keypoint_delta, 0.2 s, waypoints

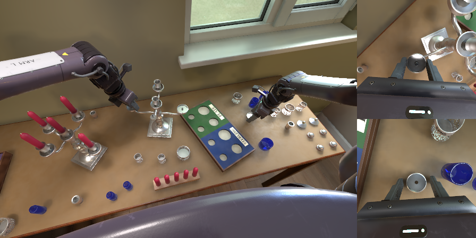R 373 700 489, -22 96 14, 53 0 85, 63. L -197 549 435, 14 96 22, 84 -1 -54, 46. Base. Camera 1498, 0 83 55, 100 0 0

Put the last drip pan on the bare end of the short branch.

R500500500504500507495500493 L500501500493501503505501495 B500500500
